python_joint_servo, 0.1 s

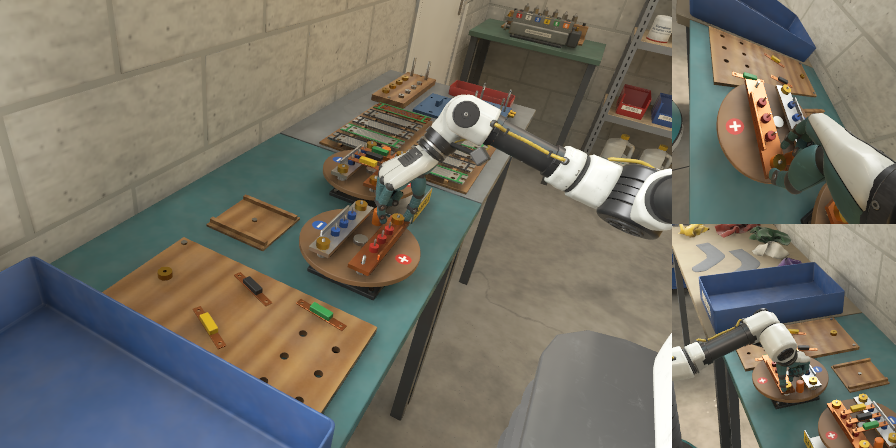R joints 10 55 98 80 -76 -41, 445 -418 82, 0 -1 -100, 68 74 -1, 21, tips 16 21 125, 15 70 126, 6 43 74, -10 40 66, -21 39 59. Torso joints 396. Base. Camera 226 374 598, 33 -76 -56, -88 -46 12
arm.servo_j([0.182, 0.967, 1.713, 1.398, -1.325, -0.709])
arm.gripper.move(0.021)
arm.move_thumb(0.016, 0.021, 0.125)
arm.move_index(0.015, 0.070, 0.126)
arm.move_middle(0.006, 0.043, 0.074)
arm.move_ring(-0.010, 0.040, 0.066)
arm.move_little(-0.021, 0.039, 0.059)
torso.move(0.396)
base.move(0.000, 0.000, 0.000)

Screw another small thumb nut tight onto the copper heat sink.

arm.servo_j([0.182, 0.966, 1.713, 1.398, -1.324, -0.708])
arm.gripper.move(0.006)
arm.move_thumb(0.016, 0.032, 0.123)
arm.move_index(0.016, 0.059, 0.124)
arm.move_middle(0.006, 0.043, 0.071)
arm.move_ring(-0.010, 0.040, 0.063)
arm.move_little(-0.020, 0.039, 0.056)
